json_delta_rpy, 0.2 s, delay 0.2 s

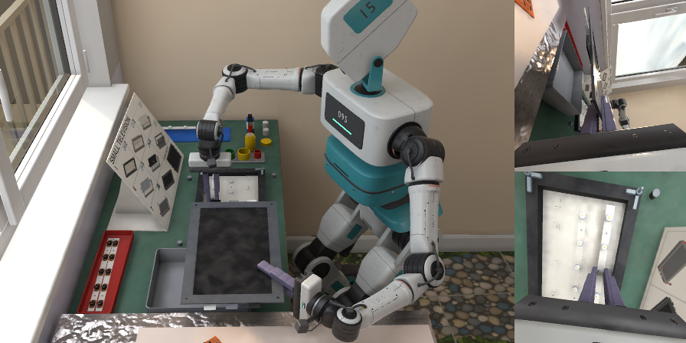R 495 -195 774, 0 0 -100, 90 -43 0, 16. L 546 279 897, 34 -94 0, 0 0 100, 7. Base. Camera 1020 1228 1949, -35 -73 -58, -90 44 -1

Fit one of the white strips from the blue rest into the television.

{"right": {"grip": 0.00}, "left": {"grip": 0.00}}
